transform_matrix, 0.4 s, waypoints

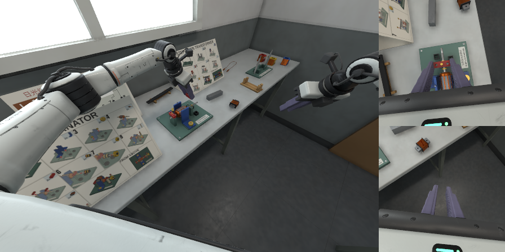R 646 -304 192, 47 11 -88, 19 -98 -2, 22. L 704 141 157, 37 -24 -90, -58 -81 -3, 43. Base. Head 12 48. Camera 147 17 547, 65 14 -75, 21 -98 0
right matrix: 0.864 0.189 0.467 0.646 0.156 -0.982 0.110 -0.304 0.479 -0.022 -0.877 0.192; gripper: 0.022
left matrix: 0.721 -0.583 0.375 0.704 -0.533 -0.812 -0.239 0.141 0.444 -0.027 -0.896 0.157; gripper: 0.043
base: 0.000 0.000 0.000
head: 0.214 0.844

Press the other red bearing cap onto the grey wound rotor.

right matrix: 0.864 0.190 0.467 0.645 0.156 -0.982 0.111 -0.304 0.479 -0.023 -0.877 0.192
left matrix: 0.739 -0.584 0.336 0.703 -0.529 -0.812 -0.248 0.142 0.418 0.005 -0.909 0.115; gripper: 0.024
